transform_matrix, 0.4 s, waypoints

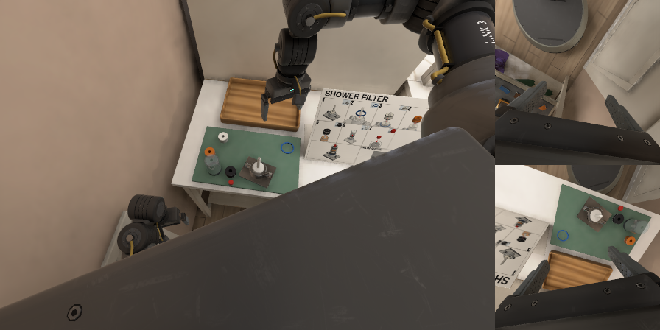R 469 -284 1106, 0 0 -100, 0 100 0, 110. L 335 189 839, -4 4 -100, 16 99 4, 110. Camera 109 -19 1614, 40 -17 -90, -38 -93 0
right matrix: -1.000 0.000 -0.002 0.469 0.000 1.000 -0.003 -0.284 0.002 -0.003 -1.000 1.106; gripper: 0.110
left matrix: -0.986 0.164 -0.038 0.335 0.162 0.986 0.043 0.189 0.045 0.037 -0.998 0.839; gripper: 0.110

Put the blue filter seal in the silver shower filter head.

right matrix: -1.000 0.000 -0.001 0.468 0.000 1.000 0.000 -0.288 0.001 0.000 -1.000 1.106
left matrix: -0.986 0.164 -0.037 0.335 0.162 0.986 0.046 0.186 0.044 0.039 -0.998 0.840
